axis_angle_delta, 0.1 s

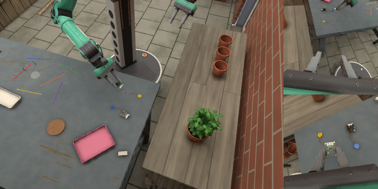R 499 -425 98, 62 24 -74, 32 -95 -4, 29. L 453 -1 245, 12 -69 -71, -98 -17 0, 50. Camera 1060 -678 902, -44 33 -84, 59 80 0

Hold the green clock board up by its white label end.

right position: -0.2 3.6 1.1; rotation: 0.35 -0.25 0.91 9.4; gripper: 2.1
left position: 0.0 0.0 0.0
